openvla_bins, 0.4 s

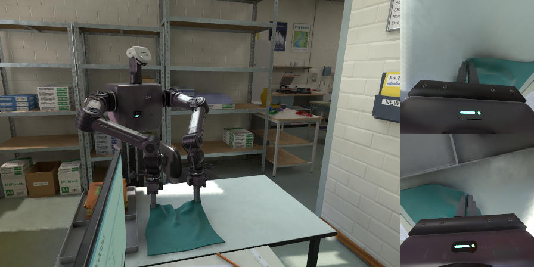R -214 327 1160, 0 99 17, -16 -17 97, 5. L -16 314 1220, 2 98 17, 43 15 -89, 5. Base. Camera 662, 2 -97 -24

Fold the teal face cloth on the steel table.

117 83 141 124 108 122 12 133 82 148 123 145 130 12 128 128 128
